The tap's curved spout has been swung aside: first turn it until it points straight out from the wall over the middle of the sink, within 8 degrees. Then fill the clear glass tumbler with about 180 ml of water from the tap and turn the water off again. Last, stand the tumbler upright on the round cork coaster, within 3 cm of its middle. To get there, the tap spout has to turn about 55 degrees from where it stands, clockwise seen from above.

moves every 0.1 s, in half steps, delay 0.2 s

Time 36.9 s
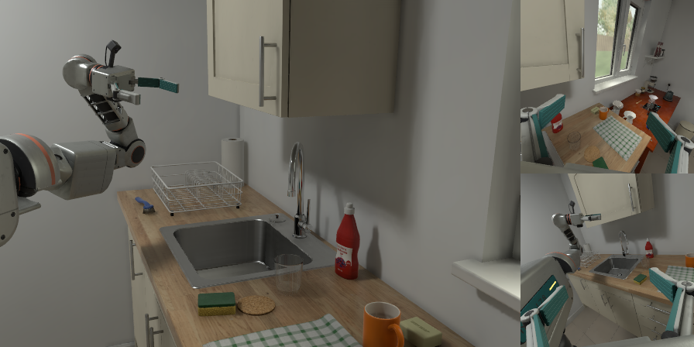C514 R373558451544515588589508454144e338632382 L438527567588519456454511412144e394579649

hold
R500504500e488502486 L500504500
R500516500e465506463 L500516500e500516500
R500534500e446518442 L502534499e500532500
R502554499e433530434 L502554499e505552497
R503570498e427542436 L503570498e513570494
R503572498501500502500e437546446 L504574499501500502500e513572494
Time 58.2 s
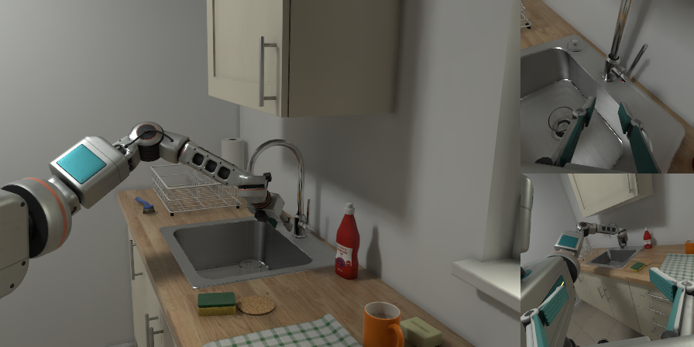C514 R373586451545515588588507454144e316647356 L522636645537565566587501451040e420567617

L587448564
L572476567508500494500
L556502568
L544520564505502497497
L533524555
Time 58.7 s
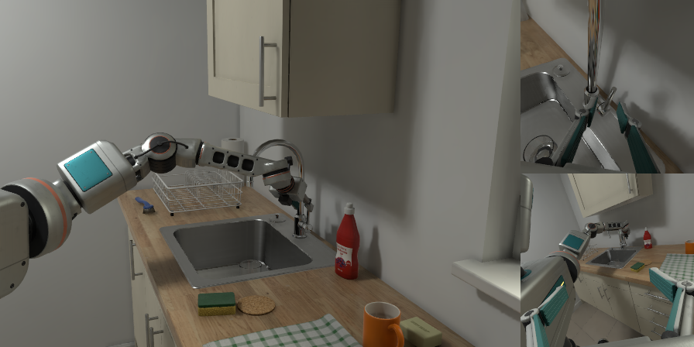C514 R373586451545516588588507454144e316647356 L539627657538560570588500452040e430576607

L521520541
L511512527
hold
L502502506
L502502503500500500463
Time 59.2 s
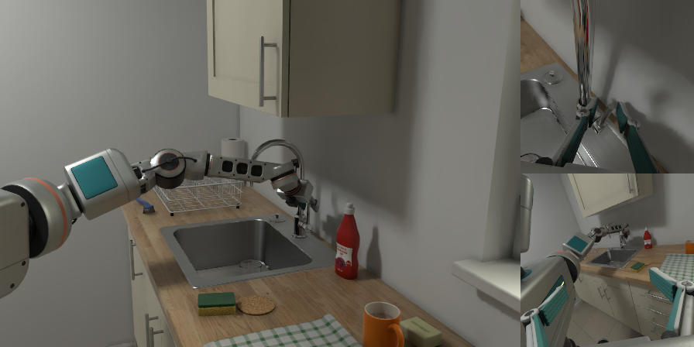C514 R374586451544515588589507454144e317647356 L543630664539559571587500451037e434584605

L501502502
hold
hold
hold
hold
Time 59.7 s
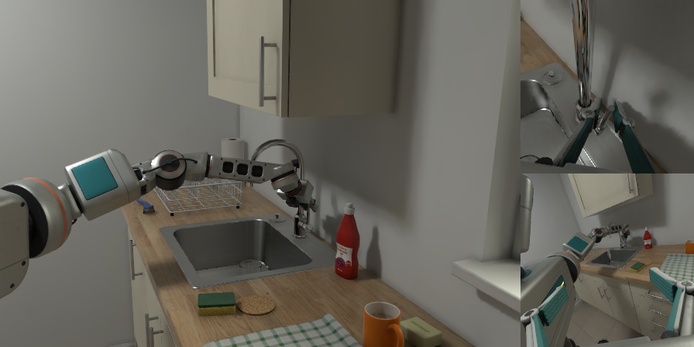C514 R374586451544515588589507454144e317647356 L544631664539559571587501451010e435585604

hold
hold
L492498498493500490500
L482500495489502481500
L473502492485504474500
L466504489481506472500
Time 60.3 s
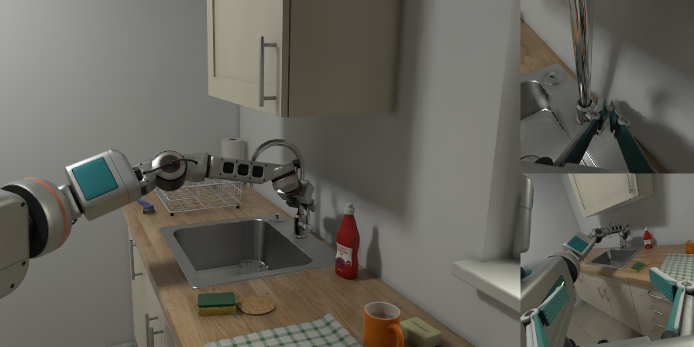C514 R374586451544515588589507454144e317647356 L544631664539558571587501451010e435585604

L470504489480506475500
L477504491484506480500
hold
L491502497
hold
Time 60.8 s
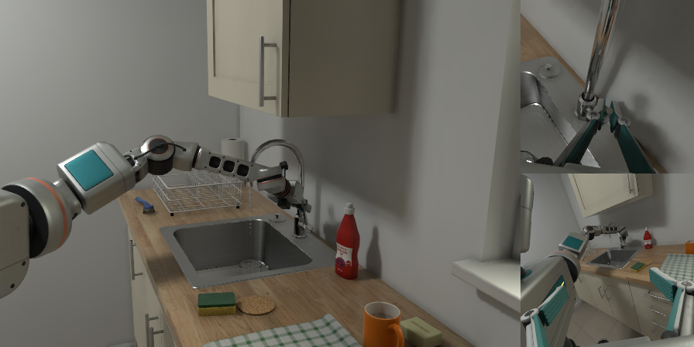C514 R374586451544515588589507454144e317647356 L539631662550556566584486448010e423576618

L496500498
hold
hold
hold
hold
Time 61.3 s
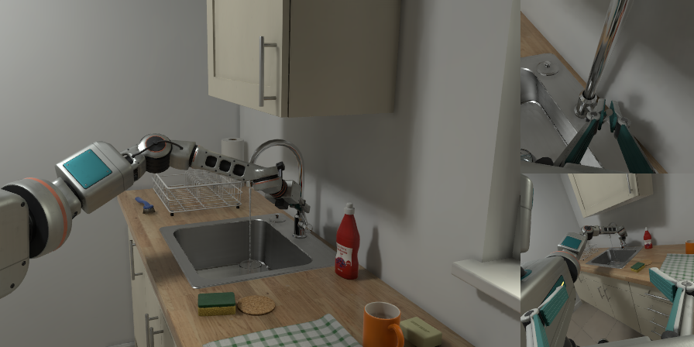C514 R374586451544515588589507454144e317647356 L538632662551556565584484448010e422575619

hold
hold
hold
hold
hold
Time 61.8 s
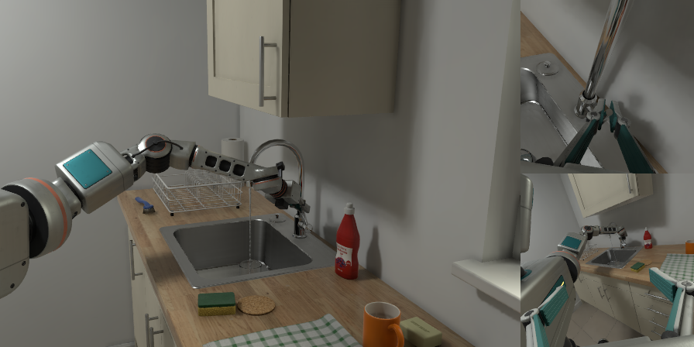C514 R374586451544515588589507454144e317647356 L538632662551556565584483448010e422575619

hold
hold
hold
hold
hold
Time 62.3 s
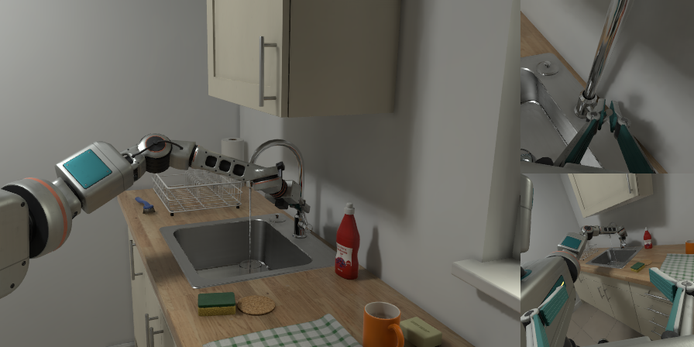C514 R374586451544515588589507454144e317647356 L538632662551556565584483448010e422575619

hold
hold
hold
hold
hold
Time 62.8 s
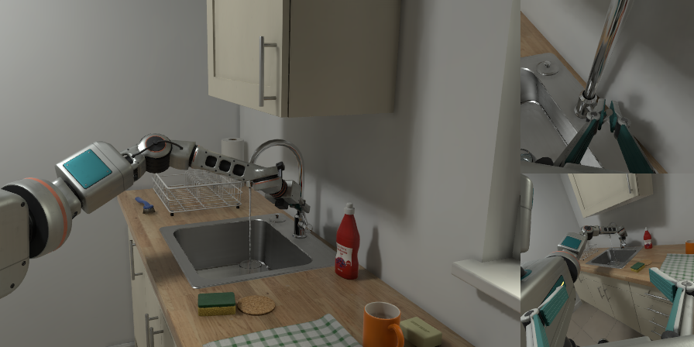C514 R374586451544515588589507454144e317647356 L538632662551556565584483448010e422575619

hold
hold
hold
hold
hold
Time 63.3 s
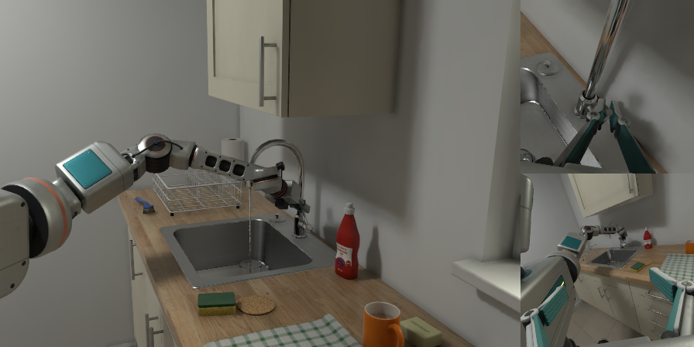C514 R374586451544515588589507454144e317647356 L538632662551556565584483448010e422575619

hold
hold
hold
hold
hold
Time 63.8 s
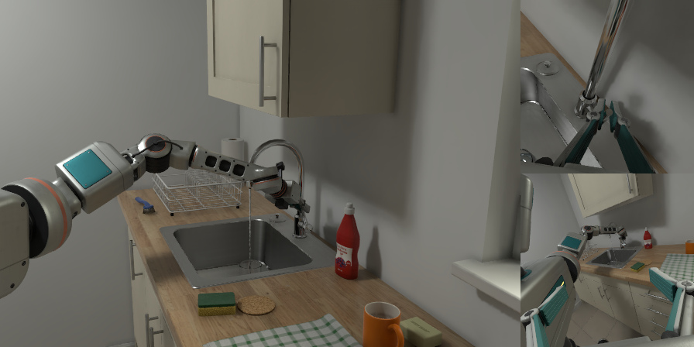C514 R374586451544515588589507454144e317647356 L538632662551556565584483448010e422575620

hold
hold
hold
hold
hold
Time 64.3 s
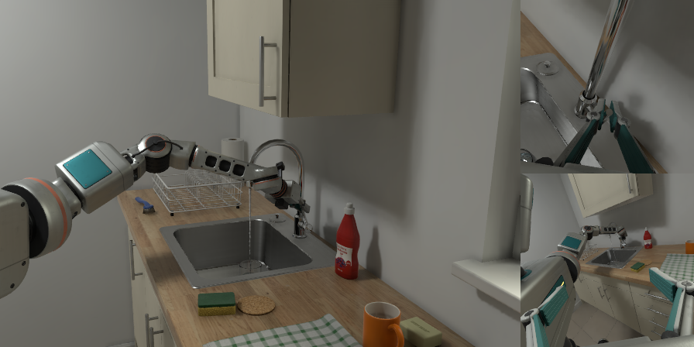C514 R374586451544515588589507454144e317647356 L538632662551557565584483448010e422575620

hold
hold
hold
hold
hold
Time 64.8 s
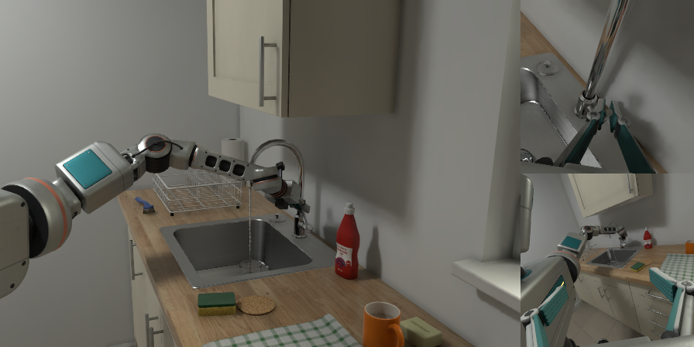C514 R374586451544515588589507454144e317647356 L538632662551557565584483448010e422575620

hold
hold
hold
hold
hold
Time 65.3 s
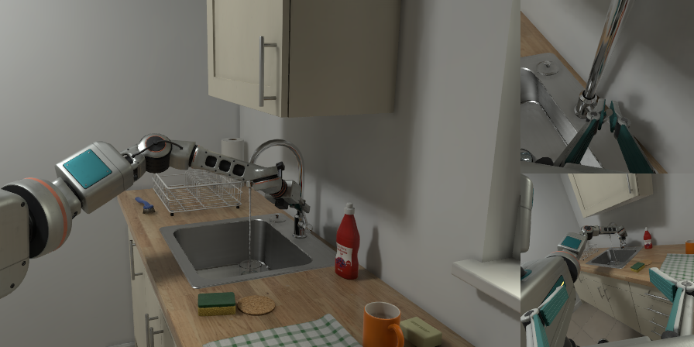C514 R374586451544515588589507454144e317647356 L538632662551557565584483448010e422575620

hold
hold
hold
L500498500
L505496504499496506500
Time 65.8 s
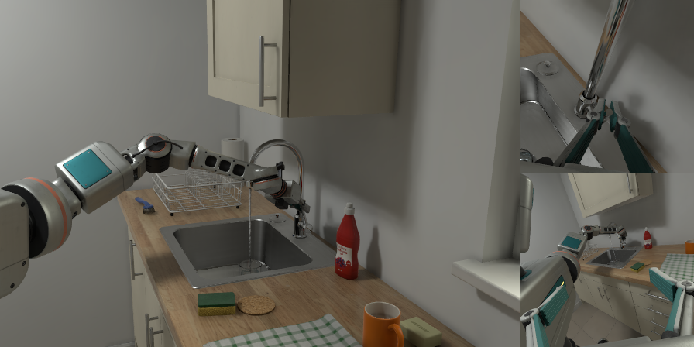C514 R374586451544515588589507454144e317647356 L538632662551557565584483448010e422575620

L516494509503494512500
L526492514509492520500
L536490517514494524500
L537492518517496525500
L533496516516498520500
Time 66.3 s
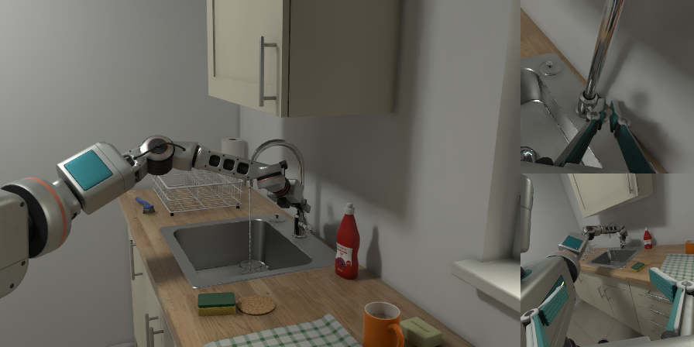C514 R373586450544515588589507454144e317647356 L539631663546559566586488450010e426577615

L525498515513500513500
L517500510509502506500
hold
hold
hold
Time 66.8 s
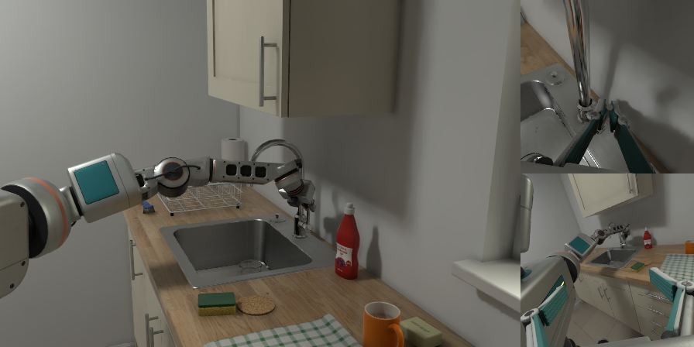C514 R373586450544515588589507454144e317646356 L544631664536560571588505452010e438590599

hold
hold
L510500508503502498527
hold
hold
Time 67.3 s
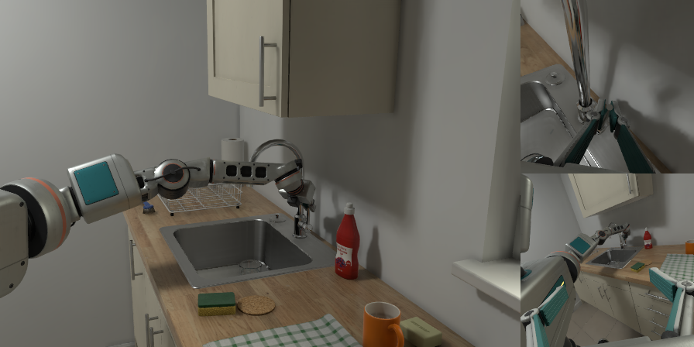C514 R373586450544515588589507454144e317647356 L544631664536560571587505452010e438591599

hold
hold
hold
L498494494
L494492487499500498500
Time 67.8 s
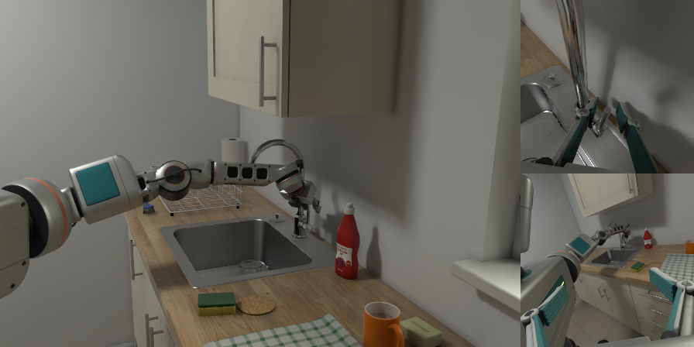C514 R373586451544515588589507454144e317647356 L545631665537559572587505451037e438591599

L481482469
L466472450497500495500
L450476437495502496506e437398557
L431494431493504500500
L416520429491508504515
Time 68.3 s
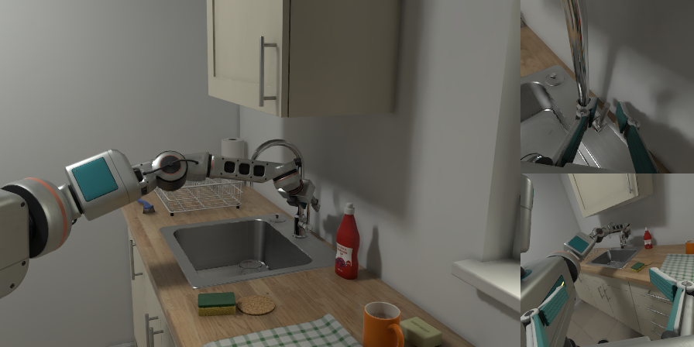C514 R374586451544515588589507454144e317647356 L542628660538558572587503451037e433578605

L403550433488510508500
L396572436485514510508
L392584438486516512500
L391590439485516513509
L390590442485516513500
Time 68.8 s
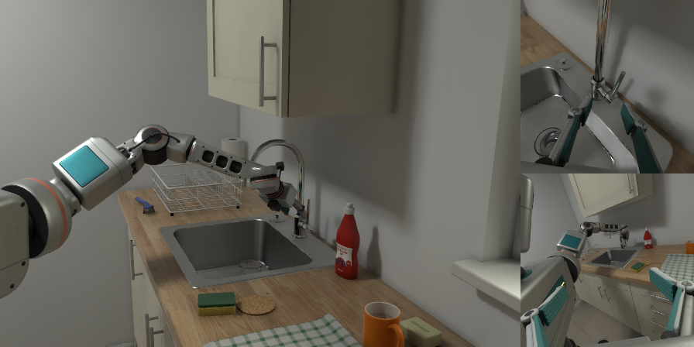C514 R373586451544515588589507454144e317647356 L526634648541564565584502445060e418567619

L392590455484518516512
L394586480481520518500
L397584509477524520514e414530583
L402580538474528522500e404526580
L407578556472532524514e404520568
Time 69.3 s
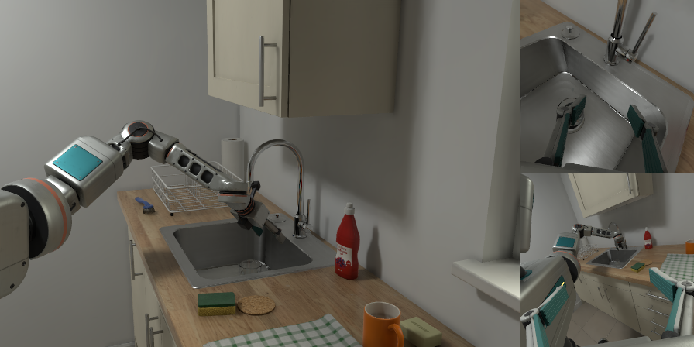C514 R374586451544515588589507454144e317647356 L505650640542573553576503435085e403569634

L411572565474532525500
L420566564474530522506
L435552557479522519500
L453536542485516513500
L474520525
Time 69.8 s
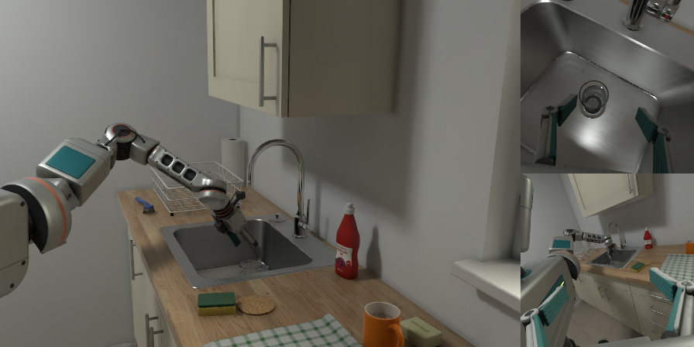C514 R374586451544515588589507454144e316647356 L488665650539587531560501420113e387571645

hold
hold
L498500501
hold
hold
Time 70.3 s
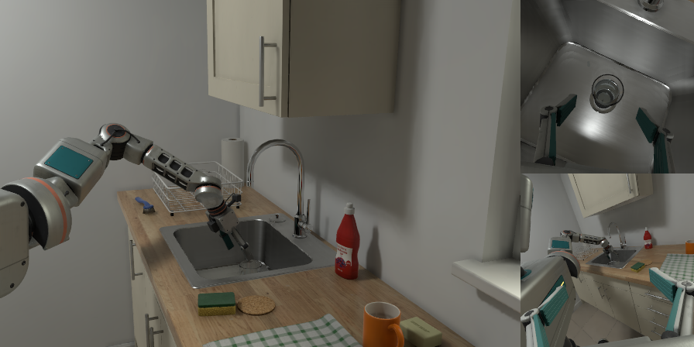C514 R374586451544515588589507454144e316647356 L483668654537590524556499417113e384572646

L505512504
L510528508
L520554515
L529576521
L535590527
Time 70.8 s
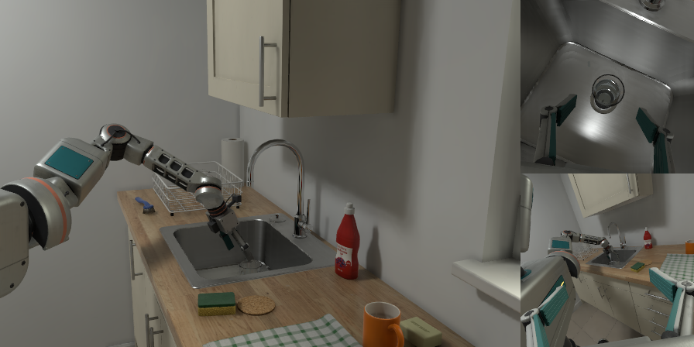C514 R373586451544515588589507454144e316647356 L484669655536590524556500417112e385572646

L537596530
L535590527
L530580523
L524560518
L516542513
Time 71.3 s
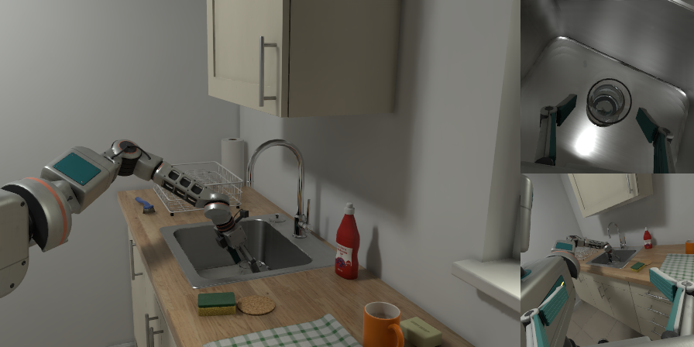C514 R374586451544515588589507454144e316647356 L491687660536590524556500417113e393590648

L510524508
hold
hold
L500502500500500500460
L500500500500500500460
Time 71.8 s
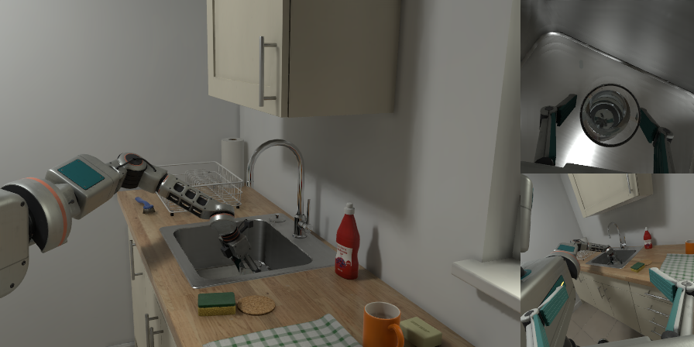C514 R373586451544515588589507454144e316647356 L493694662536590524556500417113e395596648

L500500500500500500460
hold
L500500500500500500460
L498500501500500500460
L498500501501500502490
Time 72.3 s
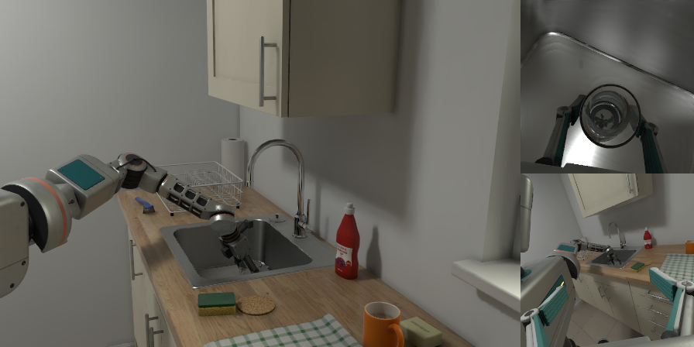C514 R373586451544515588589507454144e316647356 L493694662537590524556500417075e395596648

L498500501501500502490
L500498500501500502490
L501492497
L500480493
L503458486
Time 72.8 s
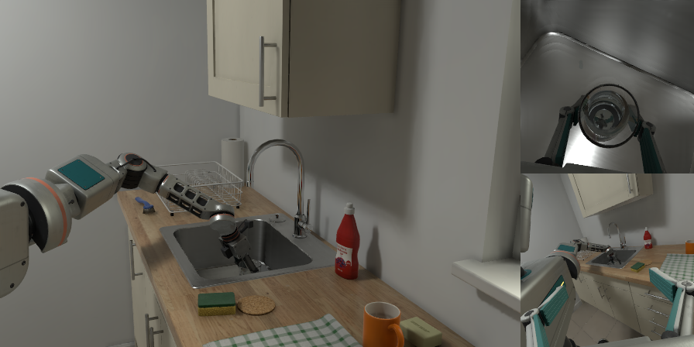C514 R374586451544515588589507454144e316647356 L493694662536590524556500417075e395596648

L504434478
L505412465500504500500
L508400451500508500500
L509394438500512500500
L513392426499514498500
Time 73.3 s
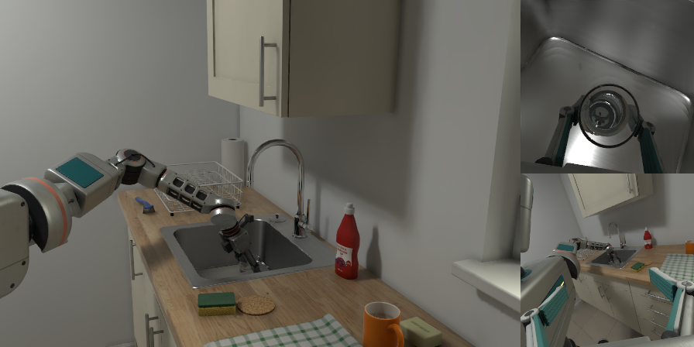C514 R374586451544515588589507454144e316647356 L494685658536590524555500417075e393589648

L511394417499518498500
L514398413500520500500
L514400411500524500500
L515400408500524500500
L513400406500524500500
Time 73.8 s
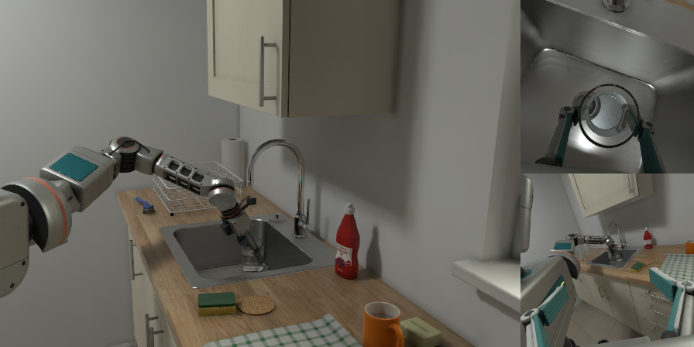C514 R374586451544515588589507454144e316647356 L496665644539590520546500411075e392580646

L513402406500524500500
L513410402500524500500
L511422398499524498500
L508440388499524498500
L505456380499526498500
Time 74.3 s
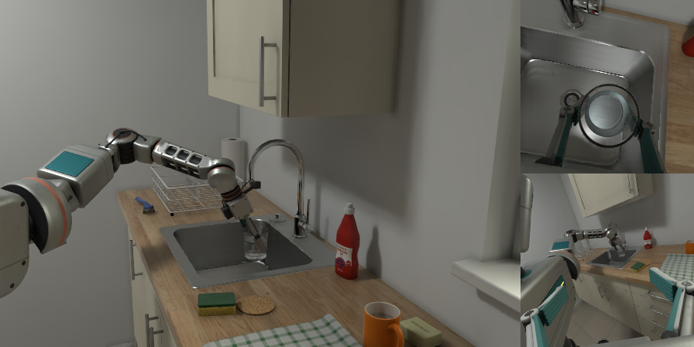C514 R374586451544515588589507454144e316647356 L499646626541590514532501405075e393572642

L504472374500526500500
L502484368498526501500
L501490366498526501500
L499492367497526499500
L499494377499524498500
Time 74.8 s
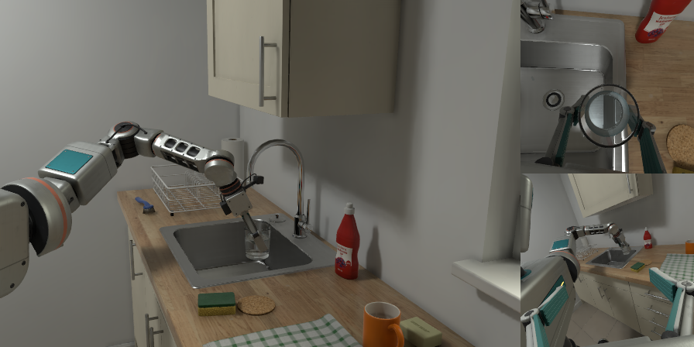C514 R374586451544516588589507454144e316646356 L500640602543590507515501401075e399567636

L499494392499522498500
L499496416500516500500
L500496440498512501500
L500496464
hold
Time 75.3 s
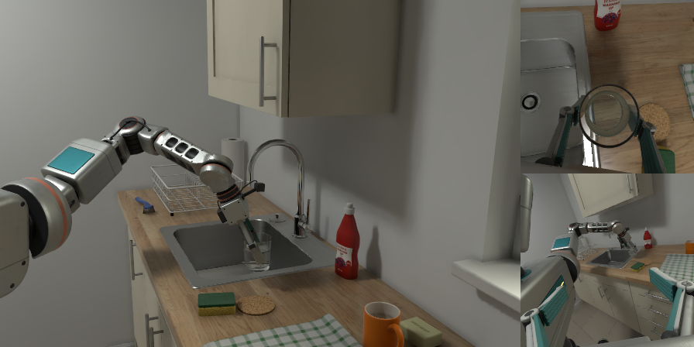C514 R374586451544516588589507454144e316646356 L500639581544590501501501400075e405563629

hold
hold
hold
hold
L500498490499502498500
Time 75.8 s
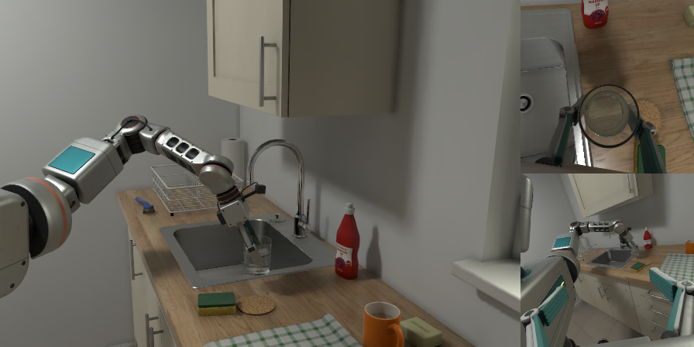C514 R374586451544515588589507454144e316647356 L500639578543590500499500400075e406563628

L499500477
L500504454500506500500
L500506432502508499500
L502508414502512499500
L501510402500512500500
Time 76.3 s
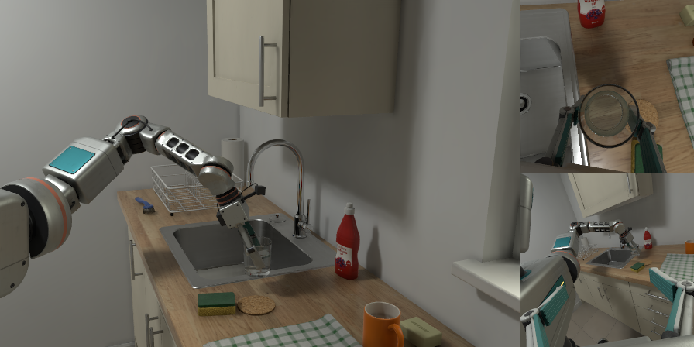C514 R374586451544515588589507454144e316647356 L500639574544590499497500400075e408561626

L500514401500512500500e542492447
L499520406498510501500e541496450
L500528422498508501500
L501534441497506499500
L499536462
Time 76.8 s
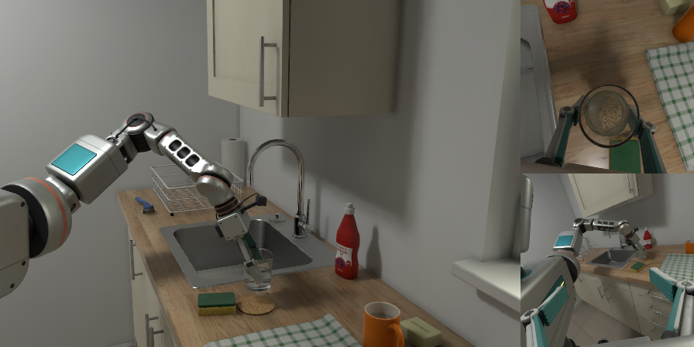C514 R374586451544516588589507454144e316646356 L500643556543590496490501400075e416559615

L498536479
L498528489500502500500
L499518496
hold
L500504500
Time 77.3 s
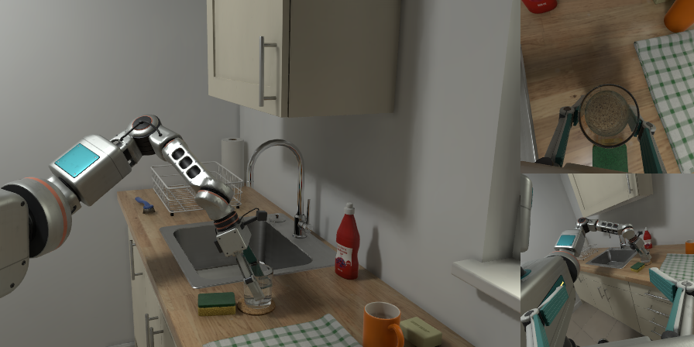C514 R374586451544515588589507454144e316647356 L500650549543590495488500401075e419561612

hold
hold
L500506500500500500536
hold
hold
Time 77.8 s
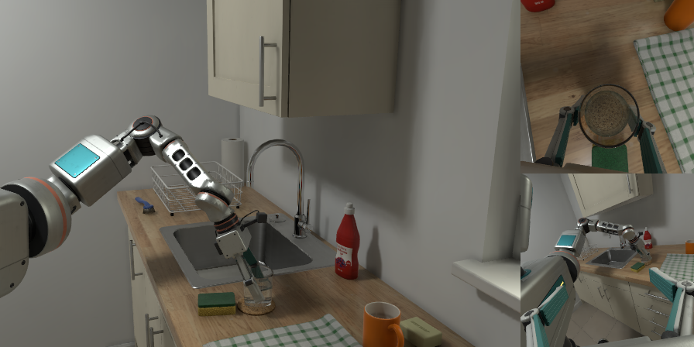C514 R373586451544515588589507454144e316647356 L500650549543590494488499401075e419561612

hold
hold
hold
L498498501
L494490502
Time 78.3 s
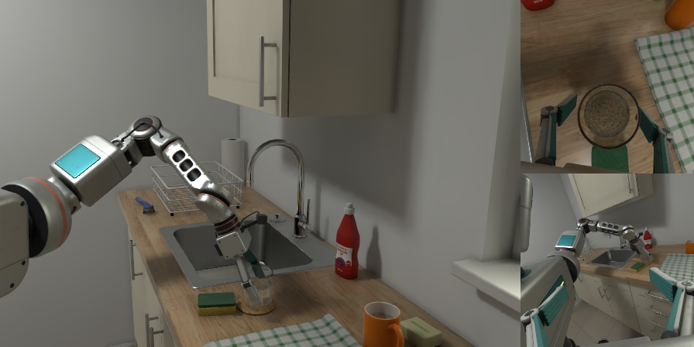C514 R373586451544515588589507454144e316647356 L500651549543590494488500401112e420561612

L488474501
L478450503
L466426504
L456404506
L446390506
